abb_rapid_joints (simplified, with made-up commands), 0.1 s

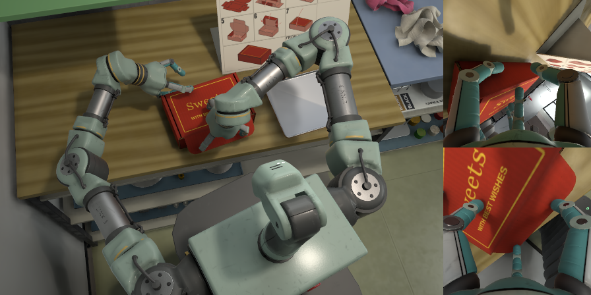R joints 95 29 -100 133 -141 105 78, 406 -98 69, 27 -3 -96, -96 9 -28, 123, tips 0 -69 147, 60 34 146, -61 35 147. L joints 72 13 -69 60 -98 82 -21, 590 -69 64, -10 -72 -69, 84 -43 33, 55, tips 0 35 147, 30 -17 147, -34 -14 146. Torso joints 338. Base. Camera -37 176 1116, 34 -22 -91, -47 -88 4
T_ROB_R: MoveAbsJ [95.0,28.6,-100.1,132.6,-140.5,105.4,77.8], v10, fine, tool0;
T_ROB_R: g_MoveTo 122.8;
T_ROB_R: Set_thumb [0.0,-69.1,146.6];
T_ROB_R: Set_index [60.4,34.0,146.1];
T_ROB_R: Set_middle [-60.5,34.6,146.7];
T_ROB_L: MoveAbsJ [72.0,12.8,-68.9,60.2,-97.8,81.8,-20.8], v10, fine, tool0;
T_ROB_L: g_MoveTo 54.6;
T_ROB_L: Set_thumb [0.0,34.8,146.5];
T_ROB_L: Set_index [30.1,-17.1,146.7];
T_ROB_L: Set_middle [-33.6,-14.2,146.1];
Set_torso [337.5];
Set_base [0.0,0.0,0.0];

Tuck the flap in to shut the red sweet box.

T_ROB_R: MoveAbsJ [94.9,27.2,-103.2,136.6,-148.1,107.3,82.8], v200, fine, tool0;
T_ROB_R: g_MoveTo 122.3;
T_ROB_R: Set_thumb [0.0,-69.7,146.3];
T_ROB_R: Set_index [59.1,34.1,146.6];
T_ROB_R: Set_middle [-59.2,35.0,147.2];
T_ROB_L: MoveAbsJ [71.9,12.6,-69.2,60.0,-98.2,81.5,-20.6], v40, fine, tool0;
T_ROB_L: g_MoveTo 53.1;
T_ROB_L: Set_thumb [0.0,35.0,146.7];
T_ROB_L: Set_index [30.2,-17.3,146.7];
T_ROB_L: Set_middle [-28.8,-18.4,146.3];
